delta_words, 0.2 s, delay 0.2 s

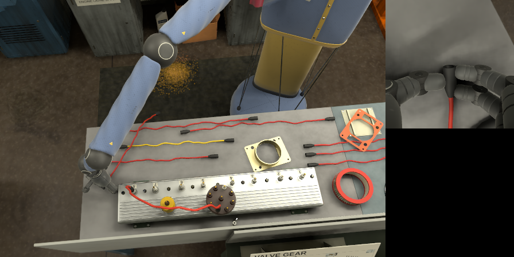R -426 1349 340, -4 100 -6, -83 0 56, 10, tips 0 -16 157, 15 15 159, -15 16 158. Base. Camera 1350, -3 91 41, 100 3 0

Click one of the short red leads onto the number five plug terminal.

R right 2 up 13 away 3 tipaway 0 close 10t500521487i500482491m500483493
